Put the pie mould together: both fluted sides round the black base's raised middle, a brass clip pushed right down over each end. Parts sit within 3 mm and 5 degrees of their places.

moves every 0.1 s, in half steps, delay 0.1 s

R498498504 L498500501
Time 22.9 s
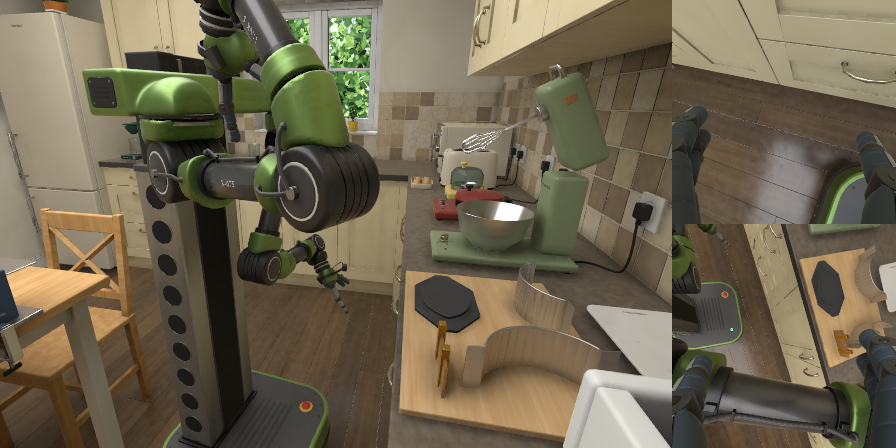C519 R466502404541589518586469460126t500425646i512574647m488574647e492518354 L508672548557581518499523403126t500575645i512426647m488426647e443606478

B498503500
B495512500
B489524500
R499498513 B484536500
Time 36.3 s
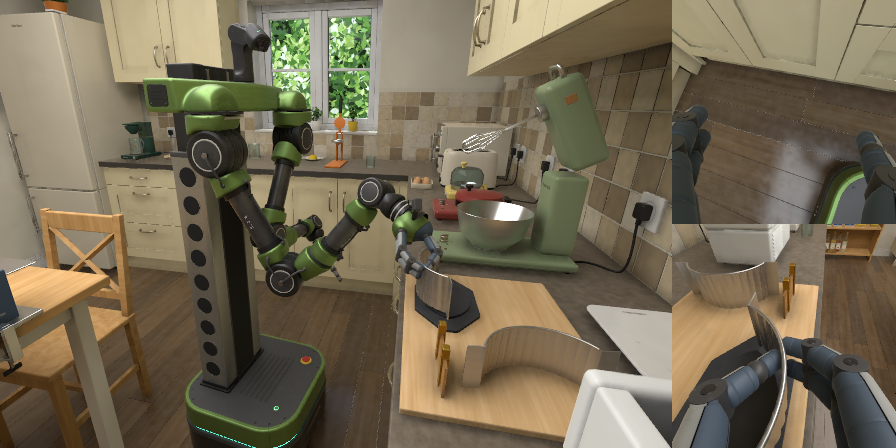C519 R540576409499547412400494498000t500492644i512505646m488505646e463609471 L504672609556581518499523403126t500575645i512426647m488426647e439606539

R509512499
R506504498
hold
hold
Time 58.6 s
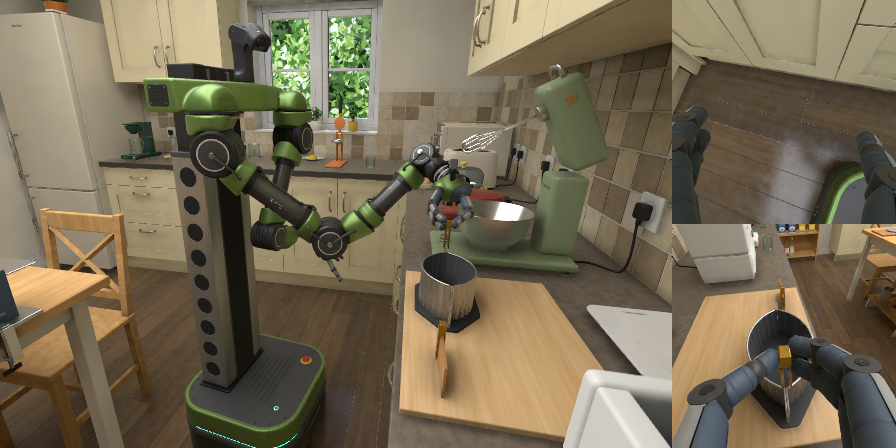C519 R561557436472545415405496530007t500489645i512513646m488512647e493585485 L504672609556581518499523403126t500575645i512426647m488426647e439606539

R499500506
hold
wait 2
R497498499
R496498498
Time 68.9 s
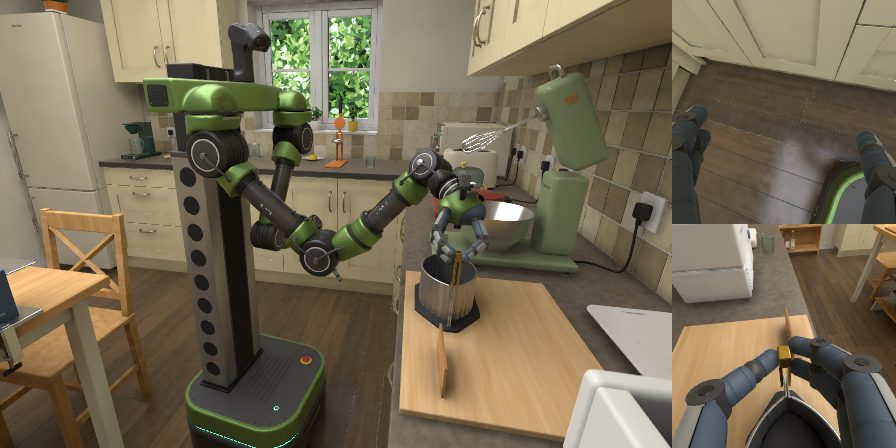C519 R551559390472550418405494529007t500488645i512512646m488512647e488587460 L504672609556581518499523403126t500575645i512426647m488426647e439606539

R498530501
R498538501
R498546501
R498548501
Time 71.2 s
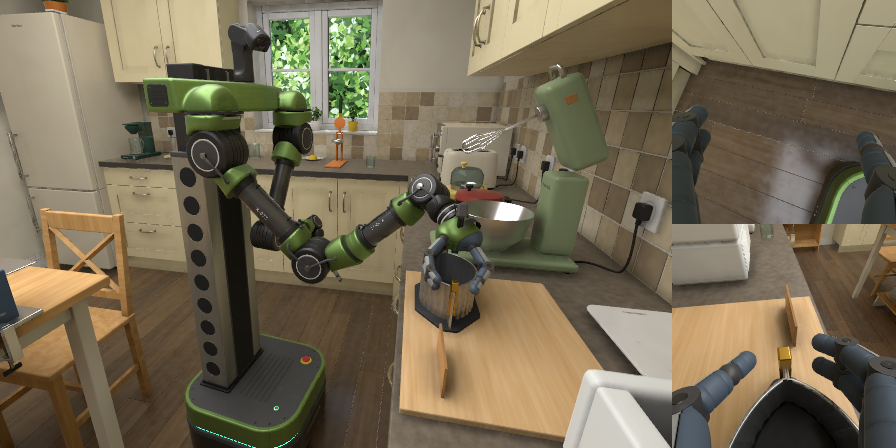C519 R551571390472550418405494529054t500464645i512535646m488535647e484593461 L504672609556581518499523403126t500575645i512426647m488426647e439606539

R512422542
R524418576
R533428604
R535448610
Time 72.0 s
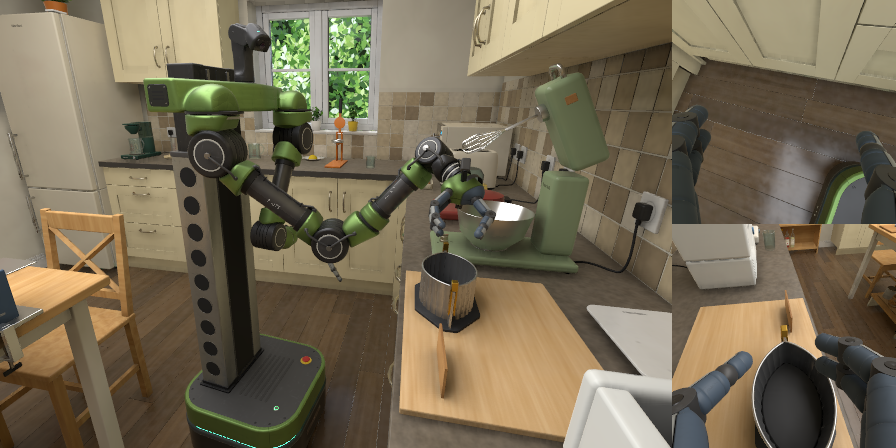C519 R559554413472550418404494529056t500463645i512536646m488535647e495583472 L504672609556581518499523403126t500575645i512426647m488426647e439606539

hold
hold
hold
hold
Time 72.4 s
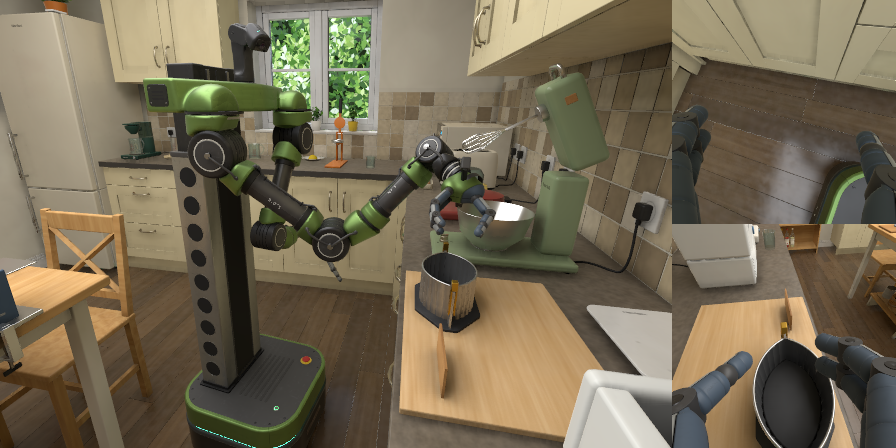C519 R559554413472550418405494529056t500463645i512536646m488535647e495583472 L504672609556581518499523403126t500575645i512426647m488426647e439606539

R497498499
hold
hold
R497498499
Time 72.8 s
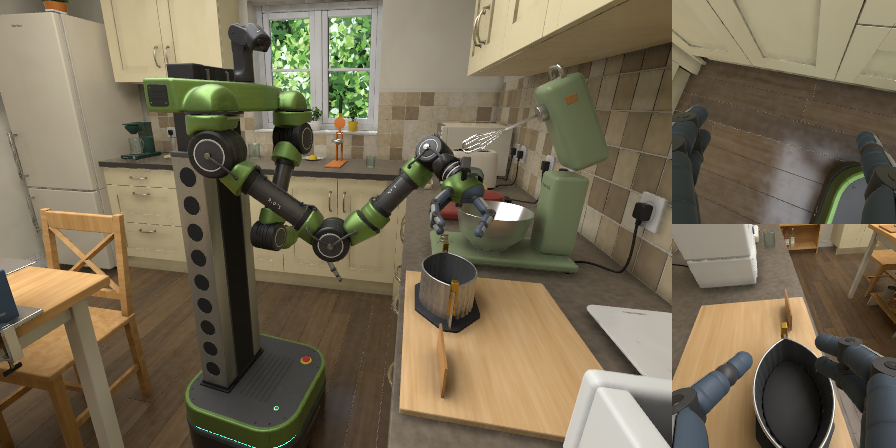C519 R559553413472550418405494529056t500463645i512536646m488535647e495583472 L504672609556581518499523403126t500575645i512426647m488426647e439606539

done
